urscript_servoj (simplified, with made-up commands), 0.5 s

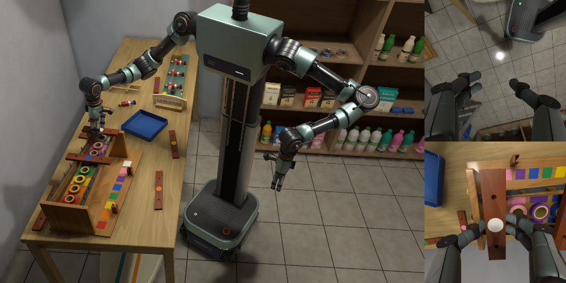R joints 14 37 88 37 -102 -26, 475 -453 227, 0 0 -100, 90 43 0, 31, tips 0 -24 145, 12 24 146, -12 24 146. L joints -30 73 128 59 -76 45, 310 381 241, 0 0 -100, -99 -14 0, 48, tips 0 33 145, 12 -32 146, -12 -31 147. Torso joints 931. Base. Camera 1235 572 1260, -65 -36 -67, -53 85 5
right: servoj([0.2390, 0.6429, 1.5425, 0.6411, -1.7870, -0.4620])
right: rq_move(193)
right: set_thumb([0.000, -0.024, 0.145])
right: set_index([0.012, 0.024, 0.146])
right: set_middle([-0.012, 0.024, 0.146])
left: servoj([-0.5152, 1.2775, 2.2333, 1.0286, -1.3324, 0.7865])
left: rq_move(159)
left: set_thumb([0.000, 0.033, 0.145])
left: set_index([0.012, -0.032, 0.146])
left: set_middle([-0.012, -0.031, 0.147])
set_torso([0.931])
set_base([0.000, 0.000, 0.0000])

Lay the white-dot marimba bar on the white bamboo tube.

right: servoj([0.2228, 0.6240, 1.5102, 0.6224, -1.7338, -0.4801])
right: rq_move(223)
right: set_thumb([0.000, -0.010, 0.140])
right: set_index([0.012, 0.012, 0.143])
right: set_middle([-0.012, 0.012, 0.143])
left: rq_move(158)
left: set_middle([-0.012, -0.032, 0.147])
set_base([0.000, 0.000, -0.0001])
